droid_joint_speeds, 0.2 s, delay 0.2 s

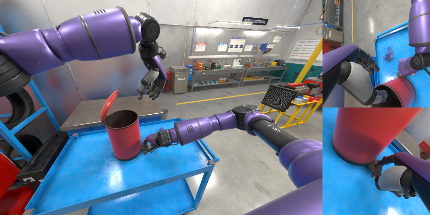R joints 78 34 -105 110 -147 64 -97, 716 -123 979, 0 0 -100, 98 20 0, 0, tips 57 136 165, 50 189 213, 9 70 112, -17 65 103, -38 66 96. L joints 112 0 -82 74 87 -90 12, 726 -112 1494, 8 43 -90, -55 77 32, 80, tips 26 -29 218, 37 -135 220, 7 -135 219, -22 -136 212, -48 -140 191. Torso joints 691. Camera 124 -25 1754, 84 -24 -49, -28 -96 0

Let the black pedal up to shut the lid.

[0.02, 0.00, 0.01, 0.01, 0.03, 0.01, -0.01, 1.00, 0.000, 0.000, 0.000, 0.000, 0.005, -0.003, 0.000, 0.000, 0.000, 0.000, 0.000, 0.000, 0.000, 0.000, 0.000, 0.00, 0.01, 0.00, 0.00, 0.00, 0.00, 0.00, 0.52, 0.000, 0.000, 0.000, 0.000, 0.000, 0.000, 0.000, 0.000, 0.000, 0.000, 0.000, 0.000, 0.000, 0.000, 0.000, 0.000]
